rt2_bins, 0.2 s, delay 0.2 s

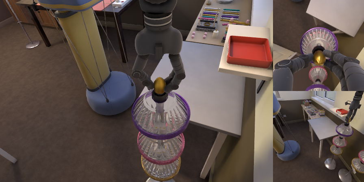R 916 -635 1140, 1 -1 -100, 89 46 0, 25, tips 0 -25 176, 15 22 177, -15 24 178. Base. Camera 1082 -972 1500, -42 56 -71, 85 51 -10

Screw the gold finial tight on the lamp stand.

0 128 128 128 128 128 128 206 128 125 128 128 131 128 128 132 128 128 128 128
